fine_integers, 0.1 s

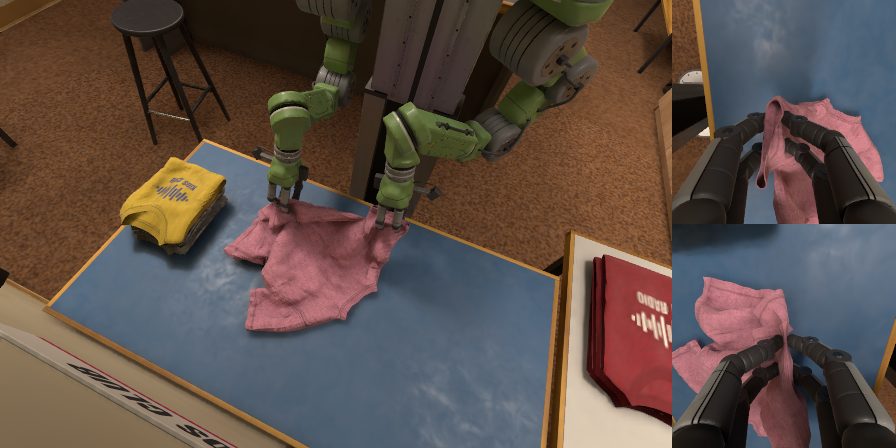R 340 -189 906, 20 -1 -98, -98 1 -20, 0, tips 18 -6 148, 18 10 148, -18 6 148, -18 -10 147. L 312 81 950, 18 14 -97, 98 0 18, 0, tips 18 2 147, 18 -12 147, -18 -10 147, -18 5 148. Base. Camera 763 94 1615, -51 -17 -85, -40 91 6
33976,-18863,90630,-21108,21244,-2244,12,1806,-614,14774,1842,997,14751,-1842,602,14759,-1842,-1043,14720,31245,8058,94955,21754,21957,3516,0,1832,204,14651,1842,-1155,14713,-1842,-1039,14739,-1842,460,14806,0,0,0

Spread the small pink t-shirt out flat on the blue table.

31435,-18823,89797,-21335,21485,-1659,0,1829,2404,12875,1842,-3156,11966,-1842,-3378,11887,-1842,2834,12079,28329,8070,93923,22152,22266,2839,51,1832,-2464,12849,1842,2817,12129,-1842,2911,12076,-1842,-3554,11800,-12,-4,-1
